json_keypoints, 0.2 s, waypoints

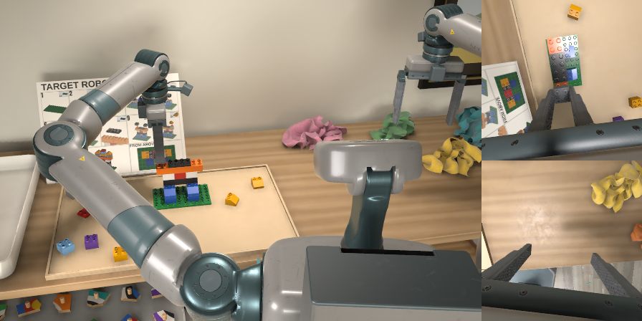R 654 -260 260, 0 0 -100, 0 -100 0, 128. L 622 437 144, 0 0 -100, -97 -22 0, 30. Base. Camera -571 167 859, 85 3 -52, 4 -100 1
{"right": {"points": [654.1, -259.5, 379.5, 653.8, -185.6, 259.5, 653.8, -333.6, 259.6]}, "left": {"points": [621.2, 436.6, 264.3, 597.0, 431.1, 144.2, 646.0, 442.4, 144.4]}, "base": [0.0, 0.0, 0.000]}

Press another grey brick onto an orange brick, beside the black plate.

{"right": {"points": [653.8, -259.6, 379.6, 653.7, -185.6, 259.6, 653.7, -333.6, 259.6]}, "left": {"points": [621.3, 437.1, 262.0, 611.8, 434.9, 142.0, 631.3, 439.3, 142.1]}, "base": [-0.2, 0.1, 0.000]}
